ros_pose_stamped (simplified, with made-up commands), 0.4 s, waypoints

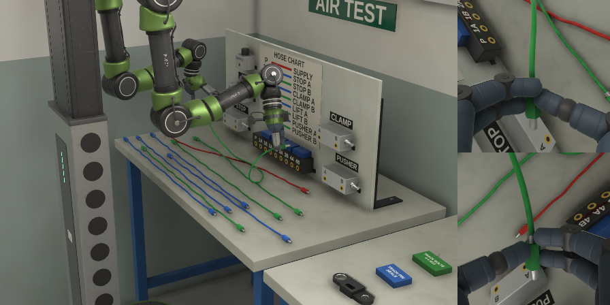R 458 -269 1011, 27 13 -95, 52 81 26, 4, tips 0 -11 127, 12 9 130, -12 11 131. L 463 249 1005, 32 -45 -84, -56 62 -55, 0, tips 0 9 128, 12 -2 127, -12 -12 132. Base. Camera -658 -2025 1776, 44 83 -35, 88 -47 -1
right_pose: {position: {x: 0.4575, y: -0.2689, z: 1.0108}, orientation: {x: 0.287, y: 0.946, z: 0.103, w: 0.110}}
right_gripper: {position: 0.0037}
right_thumb: {thumb_x: 0.0000, thumb_y: -0.0111, thumb_z: 0.1275}
right_index: {index_x: 0.0115, index_y: 0.0088, index_z: 0.1304}
right_middle: {middle_x: -0.0115, middle_y: 0.0107, middle_z: 0.1313}
left_pose: {position: {x: 0.4629, y: 0.2487, z: 1.0050}, orientation: {x: -0.338, y: 0.896, z: -0.277, w: 0.074}}
left_gripper: {position: 0.0000}
left_thumb: {thumb_x: 0.0000, thumb_y: 0.0090, thumb_z: 0.1275}
left_index: {index_x: 0.0115, index_y: -0.0020, index_z: 0.1267}
left_middle: {middle_x: -0.0115, middle_y: -0.0125, middle_z: 0.1316}
base: {forward: 0.0000, left: 0.0000, turn_left: 0.000}

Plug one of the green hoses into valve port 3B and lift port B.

right_pose: {position: {x: 0.4654, y: -0.1912, z: 0.9907}, orientation: {x: 0.143, y: 0.983, z: 0.111, w: 0.038}}
right_gripper: {position: 0.0000}
right_thumb: {thumb_x: 0.0000, thumb_y: -0.0011, thumb_z: 0.1214}
right_index: {index_x: 0.0115, index_y: -0.0022, index_z: 0.1234}
right_middle: {middle_x: -0.0115, middle_y: -0.0014, middle_z: 0.1233}
left_pose: {position: {x: 0.4589, y: 0.2380, z: 1.0357}, orientation: {x: -0.194, y: 0.921, z: -0.332, w: 0.056}}
left_thumb: {thumb_x: 0.0000, thumb_y: -0.0010, thumb_z: 0.1216}
left_index: {index_x: 0.0115, index_y: 0.0014, index_z: 0.1247}
left_middle: {middle_x: -0.0115, middle_y: 0.0036, middle_z: 0.1217}
base: {forward: -0.0001, left: -0.0001, turn_left: 0.000}
